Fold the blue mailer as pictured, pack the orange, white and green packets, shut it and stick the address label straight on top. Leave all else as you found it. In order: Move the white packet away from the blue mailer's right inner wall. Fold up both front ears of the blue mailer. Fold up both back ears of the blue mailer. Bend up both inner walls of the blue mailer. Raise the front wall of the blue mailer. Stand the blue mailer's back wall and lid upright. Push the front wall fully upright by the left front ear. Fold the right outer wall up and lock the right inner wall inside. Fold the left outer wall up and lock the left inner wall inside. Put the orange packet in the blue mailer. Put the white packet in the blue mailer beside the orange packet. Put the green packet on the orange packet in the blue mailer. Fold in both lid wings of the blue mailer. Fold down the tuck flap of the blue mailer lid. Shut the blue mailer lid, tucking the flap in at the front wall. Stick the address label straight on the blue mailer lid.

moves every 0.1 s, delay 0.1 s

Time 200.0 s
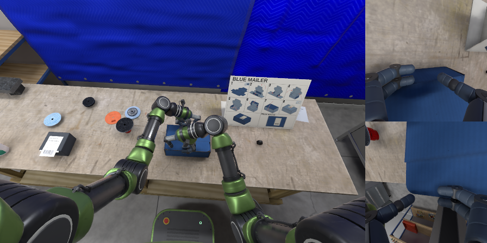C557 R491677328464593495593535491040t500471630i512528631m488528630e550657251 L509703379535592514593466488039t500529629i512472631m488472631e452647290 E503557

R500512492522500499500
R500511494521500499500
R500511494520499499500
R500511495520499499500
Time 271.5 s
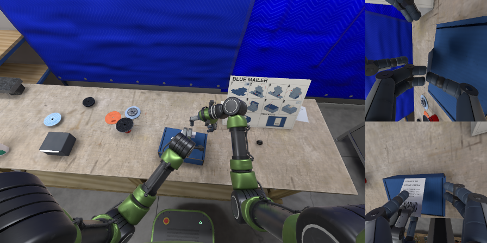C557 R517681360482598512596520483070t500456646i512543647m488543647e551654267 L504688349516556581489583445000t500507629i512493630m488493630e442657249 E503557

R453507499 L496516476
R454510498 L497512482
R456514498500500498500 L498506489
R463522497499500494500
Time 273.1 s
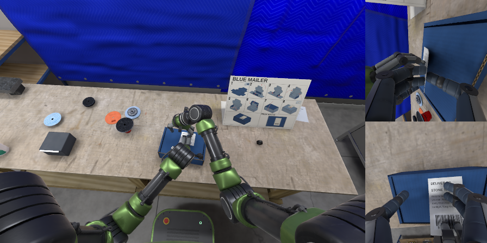C557 R495695359496599510598506482070t500456646i512543647m488543647e543653270 L503693344514556581490583444000t500507629i512493630m488493630e439657245 E503557

R500511500499501495500
R499511500499501495500
R499511499499501495500 L500500499
R499511499499500496500
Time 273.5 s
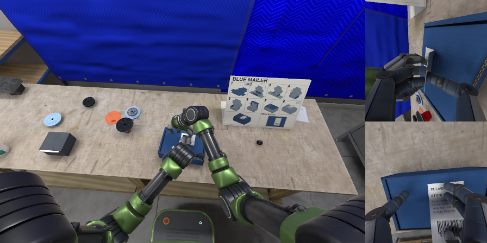C557 R495699360501600508598500481070t500456646i512543647m488543646e542652271 L503693344514557581491582444000t500507629i512493630m488493630e439657246 E503557

R500512498500500497500
R501515498500500498500
R501517498m500499501
Rm500498501
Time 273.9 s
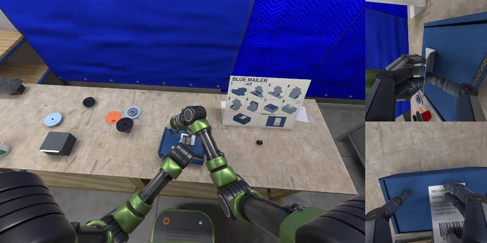C557 R495700361503600509598498481070t500457645i512543647m488545646e541652273 L503693345514556581491583444000t500507629i512493630m488493630e439657247 E503557

R502517498
R502517498
Rt500498501m500497502
Rm500496502
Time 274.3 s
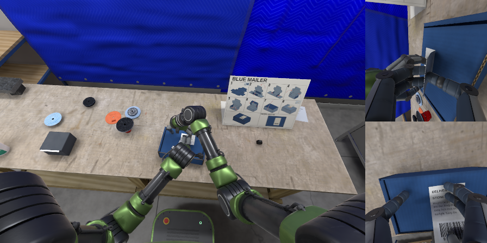C557 R494700361503600509598498481070t500457645i512543647m488545646e541652273 L503693345514556581491583444000t500507629i512493630m488493630e439657247 E503557

hold
Rm500495502 Lt500497499i500502499
Rt500497501 Lt500499500i500501500m500501500
Lt500501500i500499500m500499500
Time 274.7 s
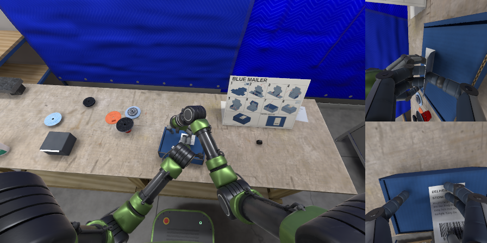C557 R494699361503600508598498481070t500457645i512543647m488545646e541652274 L503693345514556581491583444000t500507629i512493630m488493630e439657247 E503557

Rt500497502m500494503 Lt500502500i500498500m500498500
Lt500504499i500497499m500496499
Lt500505500i500495500m500495500
Rt500497501m500494502 Lt500514500i500488500m500488500
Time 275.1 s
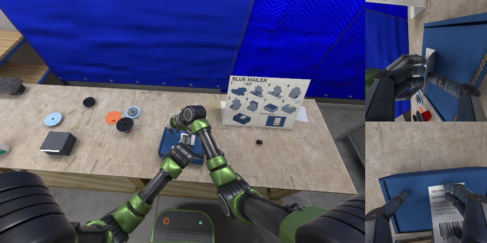C557 R494699361504600508598498481070t500457646i512543647m488544647e541652274 L503693345514556581491583445004t500511629i512490630m488490630e439657247 E503557

Lt500515500
Lt500514500
Lt500509500
Rt500497501m500494501 Li500498501
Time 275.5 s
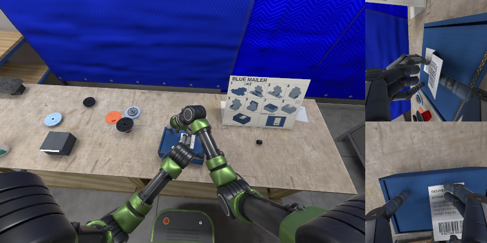C557 R494699361504600508598498481070t500456646i512543647m488544647e541652274 L503693345514556581490583445029t500527629i512480630m488480630e439657247 E503557

Lt500502500
Rt500496501m500493501 Lt500499500
L500500501t500498500
Lt500497500
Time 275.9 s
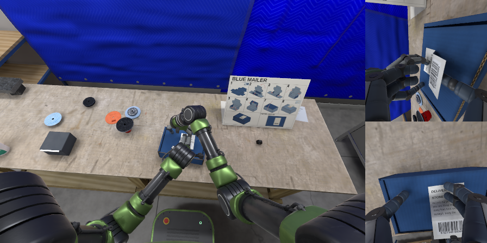C557 R495699361503600509598498481070t500456646i512543647m488544647e541652274 L503693345514556581490583445031t500527629i512479631m488479630e439657247 E503557

Rt500497500 L499499500t500496500
L499499499500500500500t500496500
L499498498
L499498497t500497501
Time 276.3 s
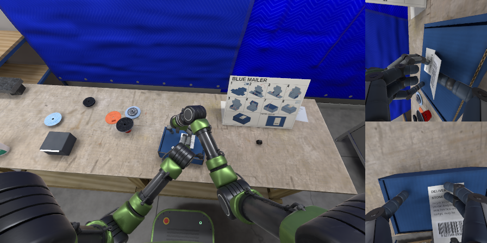C557 R495699361504600508598498481070t500456645i512543647m488543646e541652274 L503692344514556582490583445027t500524629i512479631m488479630e438657247 E503557

L499497496t500497500
Rt500497501 L498496495
L498495494
L498494492
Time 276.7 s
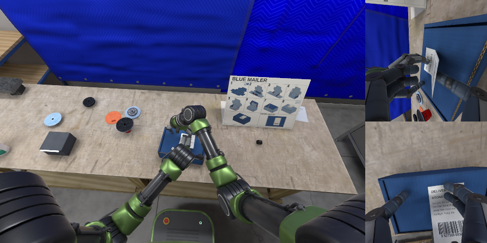C557 R494699361504600508598498481070t500456645i512543647m488543646e541652273 L503691343514556582490583445028t500524632i512479631m488479630e437657246 E503557

L498492490t500495497
L498491487t500494496
Rt500498501 Lt500494495
L498495493
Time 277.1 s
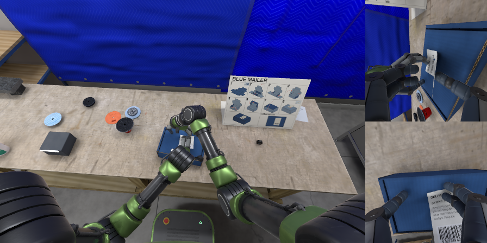C557 R494699361503600508598498481068t500455645i512543647m488538646e541652273 L502690340514556582490583445027t500524631i512479631m488479630e436657245 E503557

Rt500499501m500501502 L499497497t500495495
Rm500504503
Rm500507503
Rm500509503
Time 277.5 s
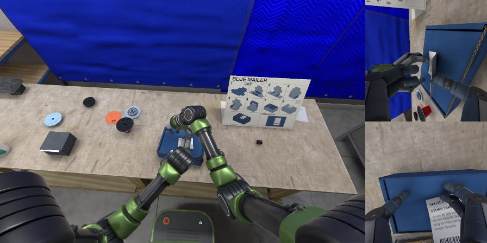C557 R494699361503600509598499481066t500455646i512543647m488534646e541652274 L502689339514556582490583445022t500519626i512479631m488479630e435657244 E503557

Rt500499501m500511503 Lt500501501
Rm500513503
Rt500499501m500514502 L500501503t500502502
Rm500515502 L501502504t500502502
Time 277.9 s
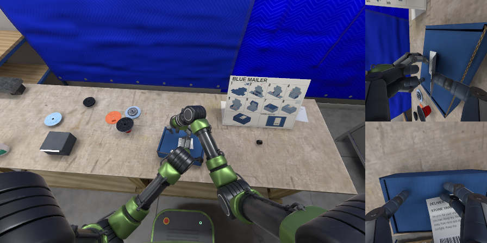C557 R494699361503600509598499481066t500456646i512543647m488535646e541652274 L502689339514556582490583445023t500520627i512479631m488479630e436657244 E503557

Rm500517502 Lt500503502
Rm500518502 Lt500502502
Rm500519502
Rm500521501 Lt500501501
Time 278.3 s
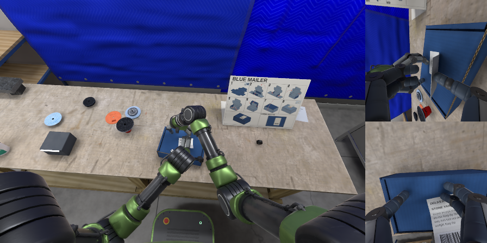C557 R494699361503600509598499481065t500457646i512543647m488536646e541652274 L503689340514556582490583445026t500522630i512479631m488479630e436657244 E503557

Rt500497500m500522501
Rm500523500 Lt500501500
Rt500496500m500525500
R505516497m500526500
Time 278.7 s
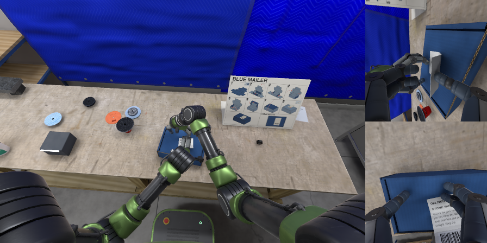C557 R494699361503600509598499481065t500458645i512543647m488537646e541652274 L503689340514556582491583445026t500523630i512479631m488479630e436657244 E503557

R505512497t500495501m500526500
R505506497m500524500
R504501498 Lt500499500
R503493498t500501501i500499500m500503500
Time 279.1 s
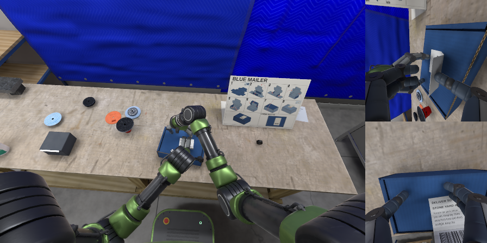C557 R495699360503600508598499481081t500454646i512543647m488561647e541652272 L502689339514556581490583445027t500523630i512479631m488479630e436657244 E503557

R502483498t500511499i500494499m500484500
R500476498t500519498i500488499m500475500
R500478498t500521496i500485498m500475499
Rt500493501i500505501m500495500 Lt500500499
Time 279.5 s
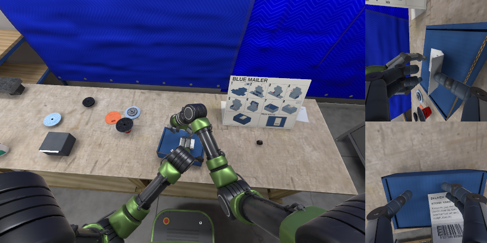C557 R495694359504600508598497481050t500470644i512533646m488540647e541652272 L502689339514556581490583444026t500522630i512479631m488479630e436657243 E503557

Rt500486501i500510501
hold
hold
Rt500498500
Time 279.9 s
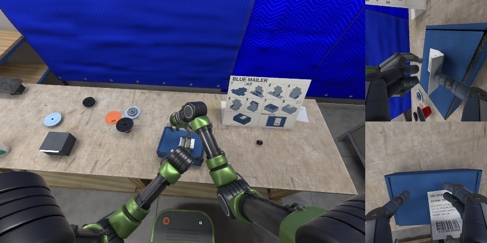C557 R495693359504600508598497481068t500457645i512542647m488543647e541652272 L502689339514556581490583444026t500522629i512479631m488479630e436657243 E503557

R503500498500500501500t500495500i500506500m500505500
R512499497501500505500t500486500i500514500m500513500
R522499495501501510500t500479500i500521500m500521500
R530500494502501513500t500475500i500523500m500525499 Lt500500501
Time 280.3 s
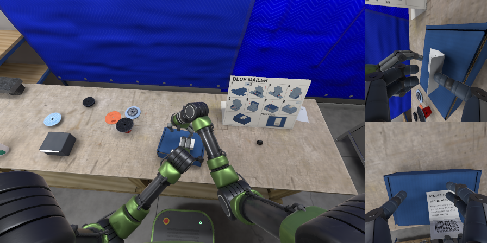C557 R497693359502600508598499481085t500448645i512551647m488550647e542652272 L503689339514556581490583444026t500522629i512479631m488479630e436657243 E503557

R533500493502501514500t500481500i500519499m500516500
R534500494502501515500m500511499 L500498502500501500500
R534500494501501515500t500496500i500505500 L500497505
R535501493501501515500m500503500 L500496508500502500500
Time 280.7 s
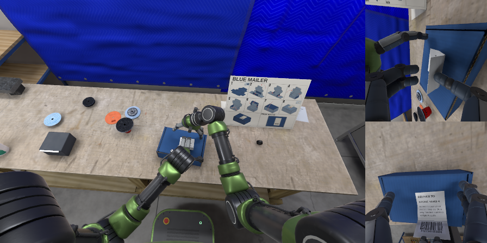C557 R507693357485598510597517480126t500425645i512574646m488573646e548655264 L502689340515556581490583444026t500522630i512479631m488479630e436657243 E503557

R534503493501501513500 L500497509500502500500
R531507491501501510500 L499498509500503500500
R528512490501500507500 L499499509
R524517488501500504500 L499500509501503500500
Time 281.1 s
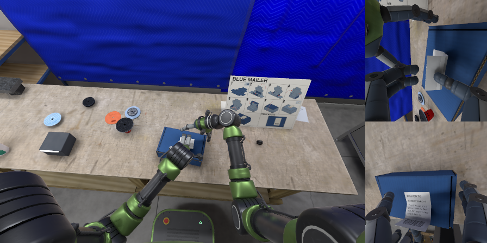C557 R517694355473596512593529479126t500425646i512574647m488574647e552656259 L502688343517557581489582445026t500522630i512479631m488479630e437657244 E503557

R520518489 L500501509
R513514491 L499502509500503500500
R507508495 L499503508
hold
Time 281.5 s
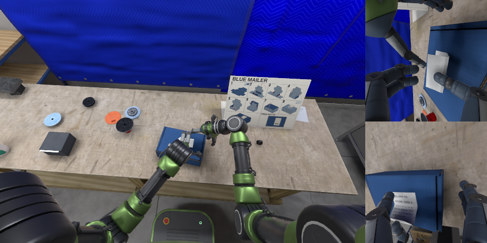C557 R522699353471595512593531480126t500425646i512574647m488574647e553656256 L502688345519556581487583445026t500522630i512479631m488479630e438657245 E503557

L500502502
hold
hold
hold
